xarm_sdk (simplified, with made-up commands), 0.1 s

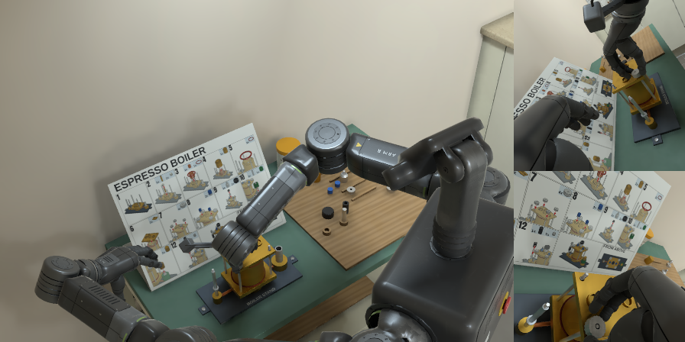R 479 0 155, 2 -3 -100, 55 -84 4, 23, tips 14 28 124, 24 67 125, 5 66 125, -10 43 56, -22 42 51. L 597 195 208, -4 -28 -96, 10 95 -28, 96, tips 15 12 123, 21 -106 124, 4 -106 125, -13 -107 122, -28 -104 102. Base. Camera -147 727 1281, 45 -60 -66, -83 -56 -6
right.set_servo_cartesian([478.5, 0.0, 154.6, 178.0, 0.0, 33.0])
right.set_gripper_position(208)
right.move_thumb(13.7, 28.0, 123.8)
right.move_index(23.6, 67.0, 125.2)
right.move_middle(5.3, 66.1, 125.4)
right.move_ring(-9.9, 43.2, 55.8)
right.move_little(-21.7, 41.9, 51.0)
left.set_servo_cartesian([596.8, 194.9, 208.4, -163.5, -0.5, 174.0])
left.set_gripper_position(850)
left.move_thumb(15.0, 12.0, 123.1)
left.move_index(21.1, -105.7, 124.2)
left.move_middle(4.0, -106.2, 125.3)
left.move_ring(-12.5, -106.9, 121.5)
left.move_little(-28.1, -104.4, 102.2)
base.move(0.0, 0.0, 0.0)

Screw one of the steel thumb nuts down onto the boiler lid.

right.set_servo_cartesian([477.0, -0.6, 154.4, 178.0, 0.1, 63.5])
right.set_gripper_position(207)
right.move_thumb(13.5, 28.6, 123.7)
right.move_index(23.6, 65.8, 125.1)
right.move_middle(5.3, 65.7, 125.3)
right.move_ring(-10.1, 43.5, 55.6)
right.move_little(-21.1, 41.1, 51.8)
left.set_servo_cartesian([596.3, 195.1, 208.3, -163.5, -0.5, 174.0])
base.move(-0.2, -0.1, 0.0)
